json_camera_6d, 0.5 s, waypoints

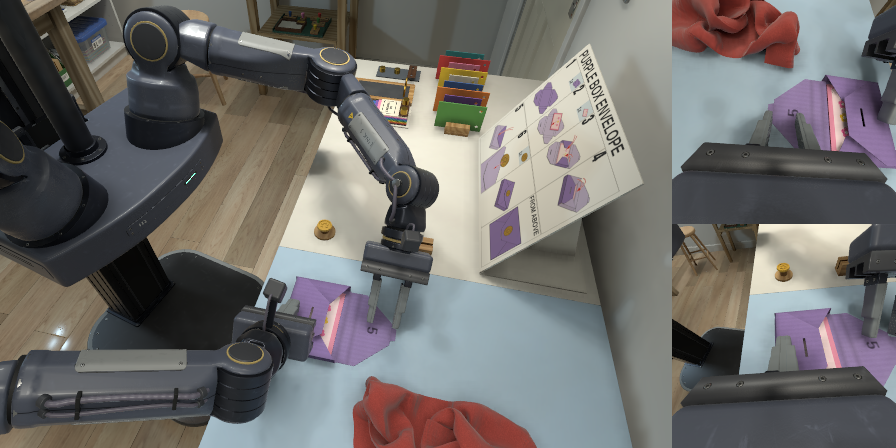R -73 140 701, 17 -19 97, 98 17 -14, 0. L 81 158 705, -20 98 8, -98 -21 8, 33. Base. Camera 650, 1 -66 -75
{"right": {"position": [-0.073, 0.140, 0.701], "rotation": [0.134, -0.967, -0.217, 0.976, 0.167, -0.138], "gripper": 0.000}, "left": {"position": [0.081, 0.158, 0.705], "rotation": [-0.091, 0.059, -0.994, -0.975, -0.208, 0.076], "gripper": 0.033}, "base": [0.000, 0.000, 0.000]}

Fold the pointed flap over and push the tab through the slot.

{"right": {"position": [-0.076, 0.148, 0.709], "rotation": [0.142, -0.970, -0.195, 0.976, 0.170, -0.133], "gripper": 0.000}, "left": {"position": [0.078, 0.155, 0.702], "rotation": [-0.088, 0.066, -0.994, -0.973, -0.220, 0.072], "gripper": 0.032}, "base": [0.000, 0.000, 0.000]}
